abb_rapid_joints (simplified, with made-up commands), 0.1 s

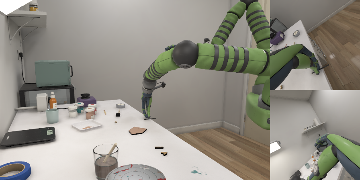R joints -7 14 -2 142 -19 -58 52, 587 -86 378, 52 80 -30, 84 -41 36, 118, tips 15 -28 141, 23 110 144, 6 110 144. L joints 24 72 51 87 95 -45 -167, 695 76 22, -14 15 -98, -69 69 20, 0, tips 14 -35 146, 23 -47 144, 6 -49 143. Torso joints 463. Camera 258 1266 400, 40 -90 -17, -92 -40 -1
T_ROB_R: MoveAbsJ [-7.2,13.7,-2.2,142.2,-18.9,-58.2,51.7], v10, fine, tool0;
T_ROB_R: g_MoveTo 118.1;
T_ROB_R: Set_thumb [15.1,-27.7,140.8];
T_ROB_R: Set_index [23.2,110.2,143.8];
T_ROB_R: Set_middle [6.2,110.4,143.8];
T_ROB_L: MoveAbsJ [24.1,71.9,50.8,86.5,94.9,-45.4,-167.3], v10, fine, tool0;
T_ROB_L: g_MoveTo 0.0;
T_ROB_L: Set_thumb [14.0,-34.8,145.6];
T_ROB_L: Set_index [23.1,-46.6,143.5];
T_ROB_L: Set_middle [6.1,-48.6,143.4];
Set_torso [463.0];

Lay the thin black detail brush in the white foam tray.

T_ROB_L: MoveAbsJ [30.3,69.2,50.7,96.7,83.3,-32.6,-156.8], v500, fine, tool0;
T_ROB_L: g_MoveTo 16.9;
T_ROB_L: Set_thumb [15.0,-24.7,146.6];
T_ROB_L: Set_index [23.1,-57.0,143.6];
T_ROB_L: Set_middle [6.1,-56.7,143.4];
